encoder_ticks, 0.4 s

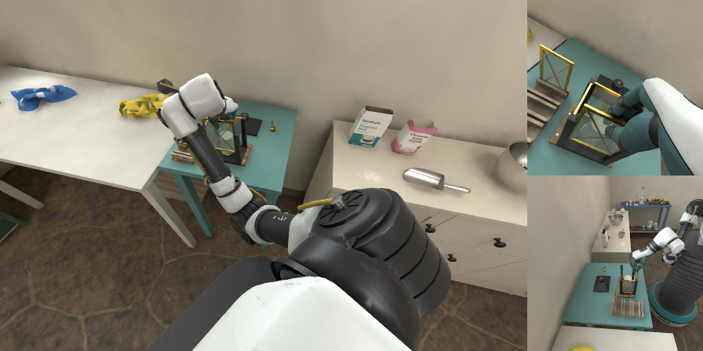R joints 34 3 111 -30 -106 45, 511 -334 183, 21 0 -98, 49 -87 10, 0, tips 15 40 123, 23 52 125, 6 53 124, -10 43 56, -22 42 51. Torso joints 324. Base. Head -47 51. Camera 69 -59 595, 39 -45 -80, -72 -69 4
2430,2085,3306,1712,838,2564,0,15,40,123,23,52,125,6,53,124,-10,43,56,-22,42,51,324,0,0,2048,1519,2631

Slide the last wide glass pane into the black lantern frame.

2447,2086,3317,1709,821,2553,0,24,88,89,17,25,109,4,29,108,-10,43,56,-21,42,51,310,0,0,2048,1519,2631
